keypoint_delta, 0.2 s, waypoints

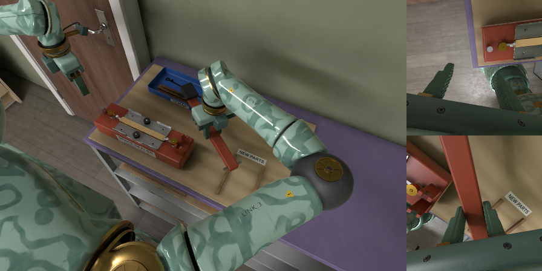R 35 605 390, -1 100 0, 89 0 45, 30. L -364 540 514, -1 100 -1, 69 0 -73, 66. Base. Camera 739, 1 85 53, 100 -1 0

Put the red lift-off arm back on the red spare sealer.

R444488509525500512469500493 L499500500504500496498500503 B500500500
